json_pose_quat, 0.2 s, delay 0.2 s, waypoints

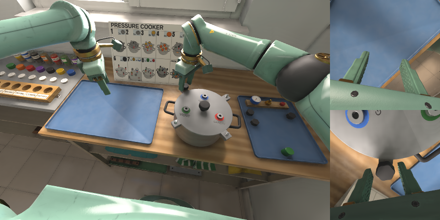R 583 -18 926, -1 1 -100, -82 58 1, 45. L 485 281 973, 1 -1 -100, -90 -44 -1, 56. Base. Head 8 54. Camera 158 10 1316, 58 8 -81, 14 -99 0
{"right": {"position": [0.583, -0.018, 0.926], "rotation": [0.000, -0.459, 0.888, 0.008], "gripper": 0.045}, "left": {"position": [0.485, 0.281, 0.973], "rotation": [0.001, 0.847, -0.531, 0.007], "gripper": 0.056}, "base": [0.000, 0.000, 0.000], "head": [0.141, 0.944]}

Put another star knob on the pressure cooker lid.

{"right": {"position": [0.578, -0.059, 0.976], "rotation": [-0.001, -0.653, 0.758, 0.007]}, "left": {"position": [0.485, 0.280, 0.974], "rotation": [0.001, 0.851, -0.525, 0.009]}, "base": [0.000, 0.000, 0.001], "head": [0.136, 0.943]}
